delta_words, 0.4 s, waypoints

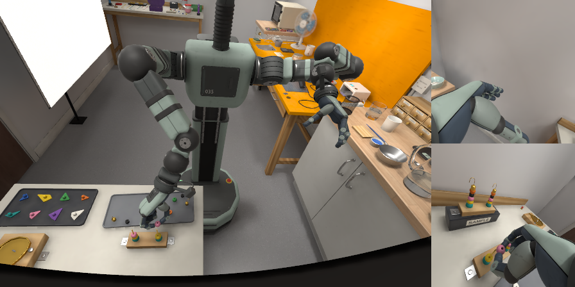R -118 589 265, 18 94 -29, -86 1 -50, 6, tips 15 25 90, 15 51 91, 6 37 56, -8 35 50. L 328 332 427, -57 52 -64, -78 -8 63, 81, tips 13 10 103, 18 -89 104, 3 -89 105, -11 -90 102. Base. Camera 682, 6 68 73, 100 -9 0

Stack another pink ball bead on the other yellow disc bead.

R left 2 down 15 near 9 close 6t500503499i501498499m500500500 L right 0 tipaway 0 B500500500
